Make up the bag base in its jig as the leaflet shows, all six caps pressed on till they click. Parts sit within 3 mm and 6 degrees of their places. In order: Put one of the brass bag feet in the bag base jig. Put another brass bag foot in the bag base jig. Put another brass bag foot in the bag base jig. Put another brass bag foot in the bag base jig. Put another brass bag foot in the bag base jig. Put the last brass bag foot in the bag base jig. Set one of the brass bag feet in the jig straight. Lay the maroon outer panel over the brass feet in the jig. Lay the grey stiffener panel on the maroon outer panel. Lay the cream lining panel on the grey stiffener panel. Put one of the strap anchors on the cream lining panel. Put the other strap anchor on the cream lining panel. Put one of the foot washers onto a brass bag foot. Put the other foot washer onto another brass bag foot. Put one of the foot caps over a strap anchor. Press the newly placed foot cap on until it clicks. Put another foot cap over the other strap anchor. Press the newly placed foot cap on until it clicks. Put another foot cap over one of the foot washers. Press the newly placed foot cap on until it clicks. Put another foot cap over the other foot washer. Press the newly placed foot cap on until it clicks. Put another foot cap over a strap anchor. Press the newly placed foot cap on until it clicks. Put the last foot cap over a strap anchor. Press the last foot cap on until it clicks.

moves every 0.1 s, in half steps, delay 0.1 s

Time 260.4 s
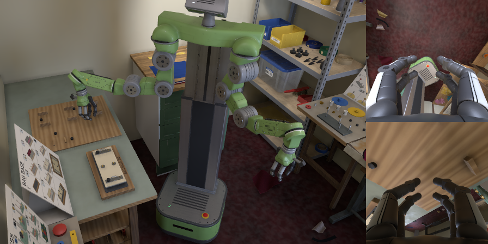C538 R372785633516599495533500595024t518480647i518520647m482520646r482479647e440728627 L622774517500600500425499434040t518528647i518472646m482472646r482528646e587737579

B491444472
B491446472
B492451475
B493458479
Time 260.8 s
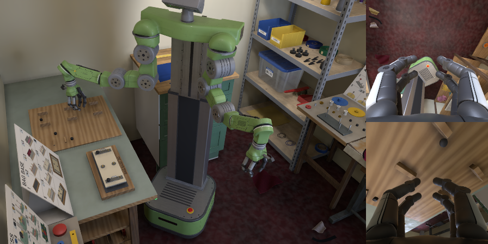C538 R351786658516598493540500591024t518480647i518520647m482520646r482479647e420728646 L590773522500600500420500440040t518528647i518472646m482472646r482528646e562737585

B495467484
B497480489
B499492495
hold
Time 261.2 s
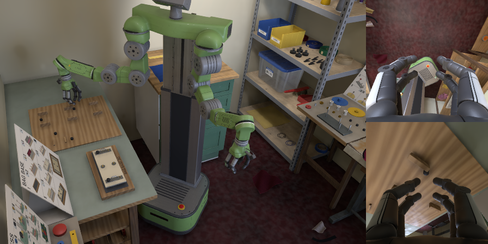C538 R341786671516598492544500590024t518480647i518520647m482520646r482479647e408728658 L574773525500600499417500444040t518528647i518472646m482472646r482528646e546737590

hold
hold
hold
hold
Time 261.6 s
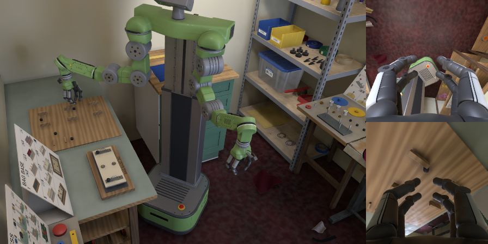C538 R343785670515599493544500590024t518480647i518520647m482520646r482479647e407728658 L576774524500600500417500444040t518528647i518472646m482472646r482528646e546737590

hold
hold
hold
R504498499
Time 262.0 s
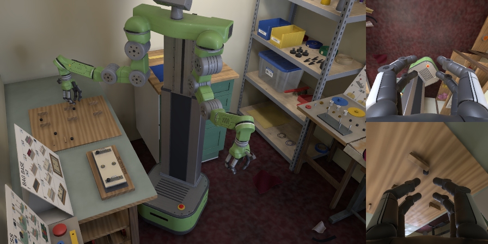C538 R342785671516598492544500590024t518480647i518520647m482520646r482479647e407728658 L575773525500600500417500444040t518528647i518472646m482472646r482528646e546737591

R504504499
R503512497
R505514496
R505514496
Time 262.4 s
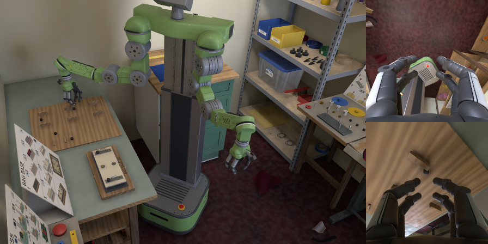C538 R342787670516598492544500590024t518480647i518520647m482520646r482479647e408729658 L575773524500600500417500444040t518528647i518472646m482472646r482528646e546737590

R505508496
hold
hold
hold
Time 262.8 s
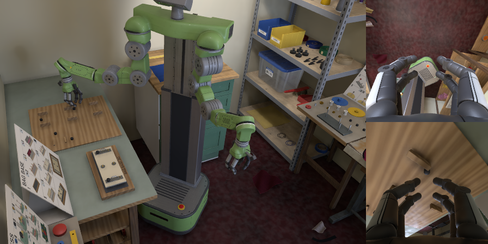C538 R343788669516598492544500590024t518480647i518520647m482520646r482479647e408730657 L575773524500600500417500444040t518528647i518472646m482472646r482528646e546737590

R499508502
R499520502
R499528504
R501532504
R501530502
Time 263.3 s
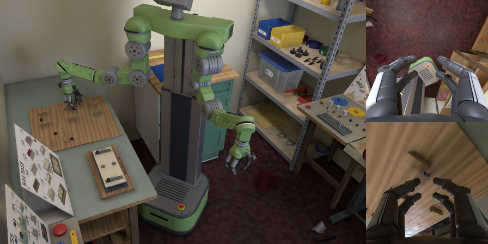C538 R343792669516598492544500590024t518480647i518520647m482520646r482479647e408732658 L575773524500600500417500444040t518528647i518472646m482472646r482528646e546737590

R502524501
R502514499
R502508501
R501502502
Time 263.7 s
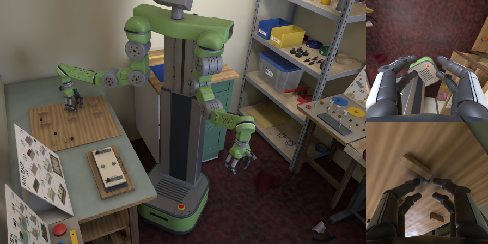C538 R343798670516598492544500590024t518480647i518520647m482520646r482479647e408735658 L575773524500600500417500444040t518528647i518472646m482472646r482528646e546737590

hold
hold
Rt500504500i500497500m500498500r500503500
Rt500506500i500495500m500495500r500505500
Rt500506500i500495500r500505500
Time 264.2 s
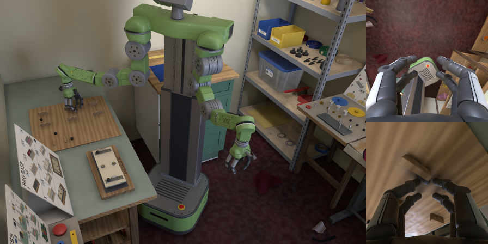C538 R342798670516598492544500590021t518482647i518519647m482519646r482481647e408735658 L575773524500600500417500444040t518528647i518472646m482472646r482528646e546737590

Rt500506500i500494500m500495500r500505500
Ri500494500m500495500r500505500
Rt500501499i500499499m500495500r500505500
Rt500505497i500494497m500496498r500504498
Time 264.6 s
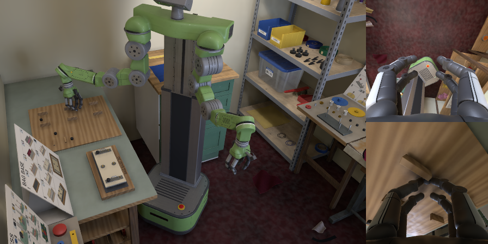C538 R342798670516598492544500590013t518486648i518515648m482513647r482487647e408735658 L575773524500600500417500444040t518528647i518472646m482472646r482528646e546737590

Rt500509496i500489495m500493496r500508496
Ri500488496
hold
hold
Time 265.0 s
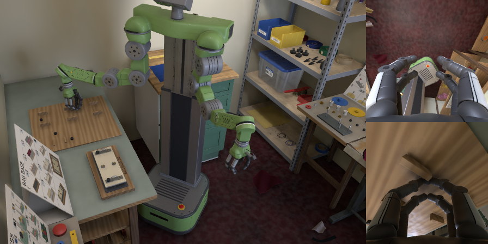C538 R342798670516598492544500590011t518488646i518515647m482507643r482493644e408735658 L575773524500600500417500444040t518528647i518472646m482472646r482528646e546737590

R502490499
R502478499
R502462499
R503450495
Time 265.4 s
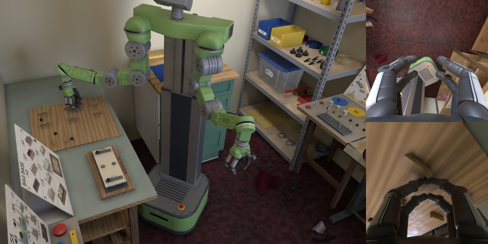C538 R343795669515598492544500590011t518488647i518515647m482507643r482493644e408734658 L575773524500600500417500444040t518528647i518472646m482472646r482528646e546737590

R509446474500502500500
R519450451
R527458426
R533466410500502500500
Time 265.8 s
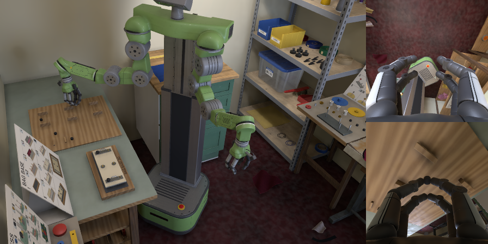C538 R345785662515599493545500589011t518488647i518515647m482507643r482493644e411730655 L575773524500600500417500444040t518528647i518472646m482472646r482528646e546737591

R536476400
R538484400499502498500
R541492401
R543498401498504499500
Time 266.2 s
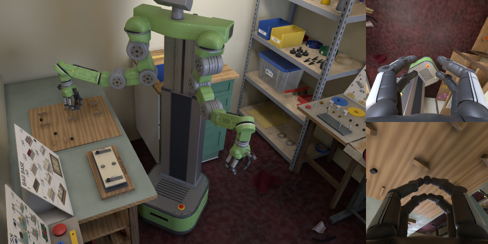C538 R352780642514599493546499589011t518488647i518515647m482507643r482493644e418730649 L575774524500600500417500444040t518528647i518472646m482472646r482528646e546737591

R545500400
R545500402498504499500
R548500403
R548500403498502499500
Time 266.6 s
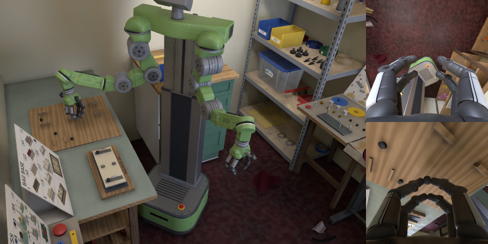C538 R361780620514599492549500587011t518488647i518515647m482507643r482493644e425733644 L575773524500600500417500444040t518528647i518472646m482472646r482528646e546737591

R550500405498504499500
R551500407
R553500406
R553498406498504501500
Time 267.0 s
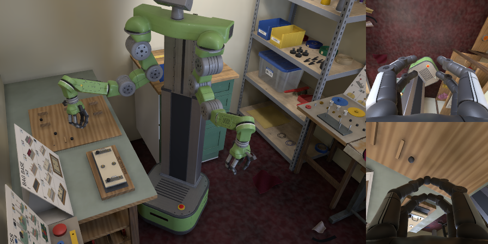C538 R371780600514599492550500587011t518488647i518515647m482507643r482493644e429736640 L575774524500600500417500444040t518528647i518472646m482472646r482528646e546737591

R553498408
R554500410499504498500
R556500410
R556500410498502499500
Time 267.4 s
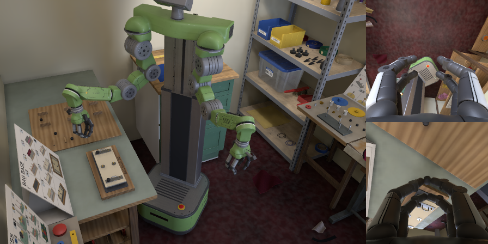C538 R383780580514599492552499585011t518488647i518515647m482507643r482493644e430739634 L575774524500600500417500444040t518528647i518472646m482472646r482528646e546737591

R558498411498504501500
R559498413
R560498412498502499500
R563500414498502499500
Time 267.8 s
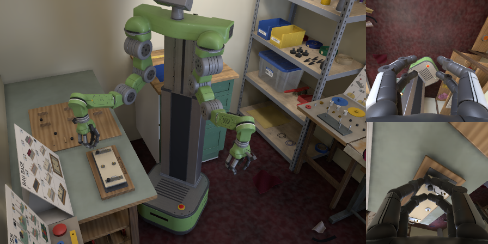C538 R395780561514599492554499584011t518488647i518515647m482507643r482493644e430741626 L575774524500600500417500444040t518528647i518472646m482472646r482528646e546737591

R562500416498504501500
R562500418
R557498428
R548498441498502499500
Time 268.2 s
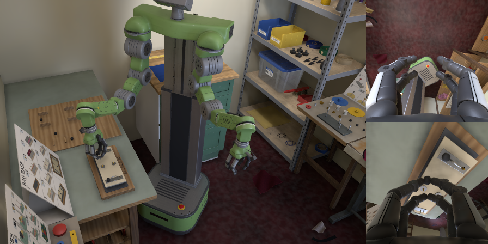C538 R408781542514599492555499583011t518488647i518515647m482507643r482493644e431742615 L575774524500600500417500444040t518528647i518472646m482472646r482528646e546737591

R533500462
R519500478
R508500492
hold
